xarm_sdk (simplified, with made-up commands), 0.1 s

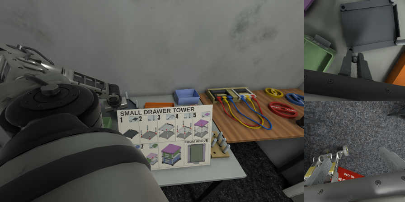R 358 -428 353, 0 0 -100, 0 -100 0, 110. L 206 599 84, 9 36 -93, 97 -25 0, 13. Base. Head 56 40. Camera 88 70 592, 43 63 -64, 83 -56 0
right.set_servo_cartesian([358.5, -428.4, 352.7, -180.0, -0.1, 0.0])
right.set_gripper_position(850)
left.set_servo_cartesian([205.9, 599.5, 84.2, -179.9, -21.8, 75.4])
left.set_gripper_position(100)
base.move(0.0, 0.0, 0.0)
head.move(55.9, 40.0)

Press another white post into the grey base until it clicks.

left.set_servo_cartesian([200.7, 611.4, 79.1, -179.9, -21.9, 75.4])
left.set_gripper_position(0)
head.move(55.8, 39.9)
